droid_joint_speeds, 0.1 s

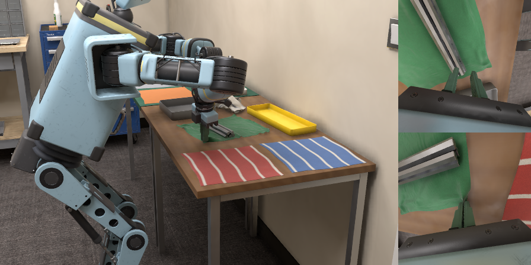R joints 120 42 -112 130 -107 61 -100, 374 -117 800, 5 21 -98, 20 -96 -19, 2. L joints 110 23 -88 105 -90 94 -30, 426 60 857, -15 3 -99, -91 38 15, 28. Torso joints 377. Base. Camera -106 -1612 1381, 28 90 -34, 95 -30 -1

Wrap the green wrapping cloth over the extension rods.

[0.03, -0.12, 0.00, -0.08, 0.13, 0.12, 0.01, 1.00, 0.01, 0.19, -0.02, 0.46, -0.20, -0.06, -0.27, 0.75, 0.000, 0.000, 0.000, 0.00]
